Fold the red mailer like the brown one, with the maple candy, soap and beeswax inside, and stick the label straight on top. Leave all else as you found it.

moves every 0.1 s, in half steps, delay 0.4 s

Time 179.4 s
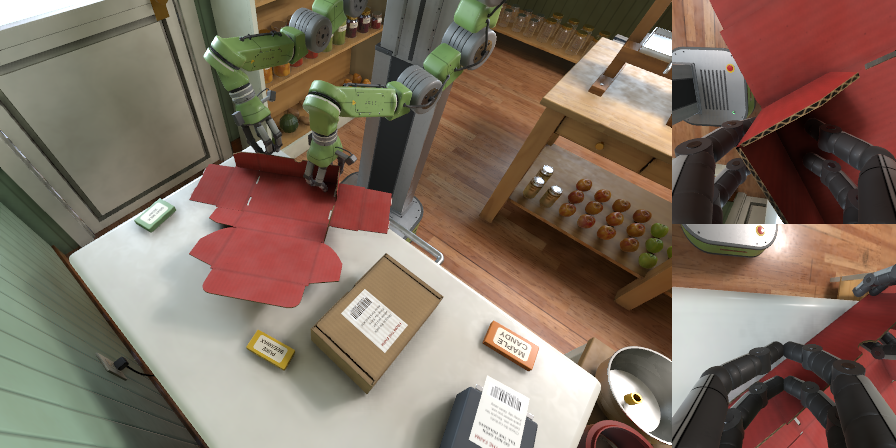C554 R461672437537589472571454447000t519494646i518506646m482506646r482493647e486626515 L498681422503600504440505420036t519526646i518474647m482474647r482527647e558636462

hold
R500494500m500496498 Lr500501500
R493468496 Lr500502500
R483440493r500504498 Lr500503501
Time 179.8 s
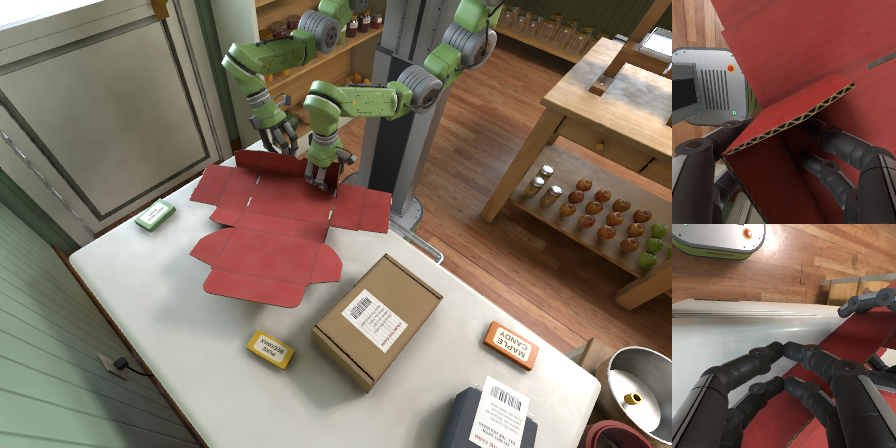C554 R471675439539587469569450448000t519493646i518506646m482506646r482493646e491630520 L499681422503600504440506420037t519526646i518474647m482474647r482524646e558636462

R471432495
R456438500
R437458510m500497498e461476480 Le498498499
R421478517497500498500e456484484 Lt499500500i500501499r500503501
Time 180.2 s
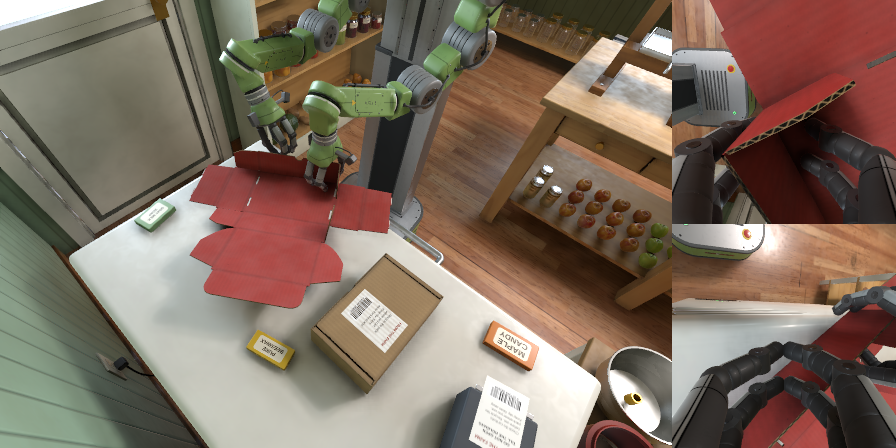C554 R469671438539587469569450448000t519493646i518506646m482506646r482493646e491628519 L499681422504600504440506420037t519526646i518473647m482474647r482525646e558636462

R419508516490502497500 Li500502499
R423532514484502496500
R428550514481504496500 Lt500500501
R434554511479504497500
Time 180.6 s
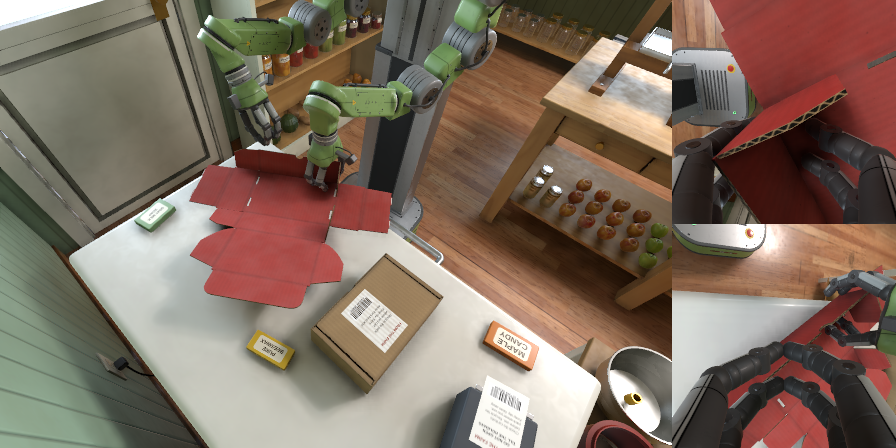C554 R458660439540586469569450448000t519493646i518506646m482506646r482493646e485622515 L499681422504600504440506420037t519526646i518473647m482474647r482525646e558636462

R462536506487504499500
R489512503495502502500 Li500503499r500503501
Ri500497499
Lr500504501
